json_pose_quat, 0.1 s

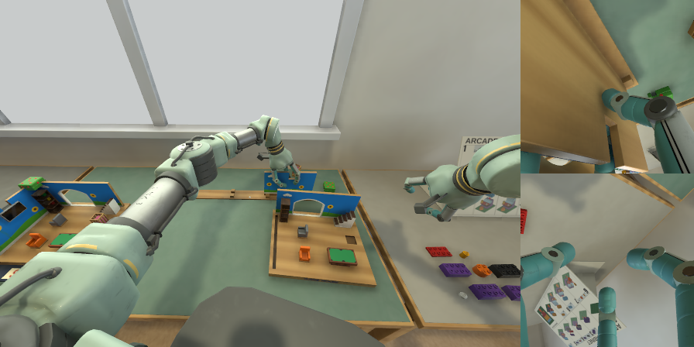R 580 -281 229, 59 -4 -80, 78 28 56, 49, tips 0 -41 146, 25 15 147, -24 14 147. L 689 93 93, 11 -36 -93, 96 28 1, 22, tips 0 3 145, 21 -16 149, -22 -17 149. Base. Camera 109 25 589, 74 24 -63, 31 -95 0
{"right": {"position": [0.580, -0.281, 0.229], "rotation": [0.263, 0.574, 0.756, 0.171], "gripper": 0.049, "thumb": [0.000, -0.041, 0.146], "index": [0.025, 0.015, 0.147], "middle": [-0.024, 0.014, 0.147]}, "left": {"position": [0.689, 0.093, 0.093], "rotation": [0.155, 0.588, 0.786, -0.113], "gripper": 0.022, "thumb": [0.000, 0.003, 0.145], "index": [0.021, -0.016, 0.149], "middle": [-0.022, -0.017, 0.149]}, "base": [0.000, 0.000, 0.000]}

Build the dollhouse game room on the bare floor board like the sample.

{"right": {"position": [0.580, -0.280, 0.229], "rotation": [0.263, 0.574, 0.756, 0.170], "index": [0.024, 0.014, 0.147], "middle": [-0.025, 0.014, 0.146]}, "left": {"position": [0.689, 0.093, 0.107], "rotation": [0.152, 0.587, 0.787, -0.116], "gripper": 0.019, "thumb": [0.000, -0.012, 0.136], "index": [0.019, -0.007, 0.147], "middle": [-0.018, -0.007, 0.147]}}
